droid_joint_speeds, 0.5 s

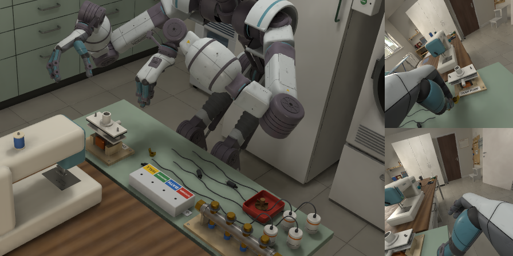R joints 73 35 -17 123 40 -85 78, 773 -147 163, 27 65 -71, 92 -39 0, 91, tips 21 2 153, 30 113 155, 6 113 155. L joints 109 44 -60 127 48 -109 79, 689 136 158, 6 1 -100, -96 -26 -6, 0, tips 21 -48 153, 25 -68 155, 9 -54 84. Torso joints 289. Base. Camera 1898 1349 1211, -64 -53 -55, -68 72 10

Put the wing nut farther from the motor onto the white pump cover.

[0.00, 0.00, 0.00, 0.00, 0.00, 0.00, 0.00, 0.24, 0.000, 0.000, 0.000, 0.000, 0.000, 0.000, 0.000, 0.000, 0.000, 0.51, -0.33, -0.62, -0.58, 0.13, 0.18, 0.40, 1.00, 0.000, 0.000, 0.000, 0.000, 0.000, 0.000, 0.000, -0.002, -0.008, 0.000, 0.000, 0.000, 0.000]
